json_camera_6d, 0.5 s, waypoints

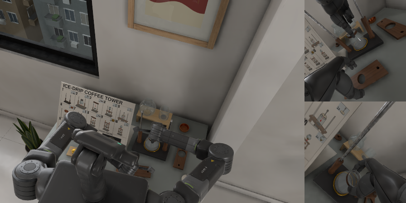R 6 189 1395, -9 65 76, 13 -75 65, 44, tips 15 17 124, 24 75 125, 6 76 125, -10 43 56, -22 42 51. L -94 337 1343, -9 64 76, -12 75 -65, 72, tips 15 -3 124, 24 -90 125, 7 -90 125, -10 -40 67, -22 -39 60. Base. Camera 2037, 9 -64 -76
{"right": {"position": [0.006, 0.189, 1.395], "rotation": [-0.987, -0.158, 0.015, 0.129, -0.746, 0.654], "gripper": 0.044, "thumb": [0.015, 0.017, 0.124], "index": [0.024, 0.075, 0.125], "middle": [0.006, 0.076, 0.125], "ring": [-0.010, 0.043, 0.056], "little": [-0.022, 0.042, 0.051]}, "left": {"position": [-0.094, 0.337, 1.343], "rotation": [0.989, 0.148, -0.006, -0.117, 0.754, -0.646], "gripper": 0.072, "thumb": [0.015, -0.003, 0.124], "index": [0.024, -0.090, 0.125], "middle": [0.007, -0.090, 0.125], "ring": [-0.010, -0.040, 0.067], "little": [-0.022, -0.039, 0.060]}, "base": [0.000, 0.000, 0.000]}

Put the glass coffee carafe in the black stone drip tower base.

{"right": {"position": [0.005, 0.191, 1.398], "rotation": [-0.988, -0.156, 0.017, 0.130, -0.752, 0.646], "gripper": 0.030, "thumb": [0.016, 0.031, 0.122], "index": [0.023, 0.069, 0.125], "middle": [0.006, 0.069, 0.124], "ring": [-0.010, 0.042, 0.056], "little": [-0.021, 0.041, 0.051]}, "left": {"position": [-0.095, 0.343, 1.349], "rotation": [0.988, 0.153, -0.012, -0.125, 0.754, -0.645], "gripper": 0.072, "thumb": [0.015, -0.005, 0.124], "index": [0.024, -0.089, 0.125], "middle": [0.007, -0.089, 0.125], "ring": [-0.011, -0.040, 0.066], "little": [-0.021, -0.039, 0.060]}, "base": [0.000, 0.000, 0.000]}
